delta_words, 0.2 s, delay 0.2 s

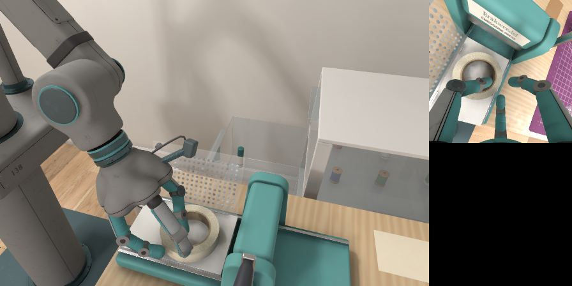R -75 454 300, 41 89 -21, -34 -7 -94, 42, tips 0 -31 179, 26 15 179, -26 16 179. Camera 856, -1 63 78, 100 1 0

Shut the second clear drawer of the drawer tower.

R right 3 up 83 away 8 tipnear 3 ccw 4 tipleft 1 open 1t500500500i501501500m499500500
